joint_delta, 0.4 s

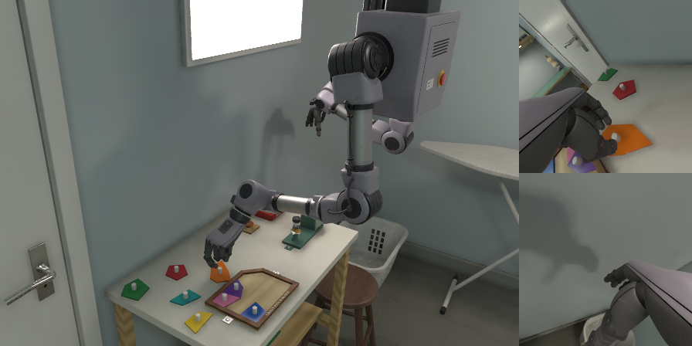R joints 3 12 110 -12 -81 41, 479 -387 1079, 6 1 -100, 78 -62 4, 96, tips 15 -12 123, 26 105 124, 5 106 125, -16 106 122, -40 102 103. L joints -16 4 94 -34 -70 83, 322 391 899, -1 0 -100, -31 -95 0, 25, tips 15 -27 124, 22 -67 126, 5 -67 125, -11 -40 66, -27 -38 59. Torso joints 666. Base. Camera -421 1202 1671, 55 -73 -41, -80 -61 2

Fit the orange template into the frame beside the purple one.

L501500493499506507501t500500500i500499500m500500500r500500499l500500500 B500500500
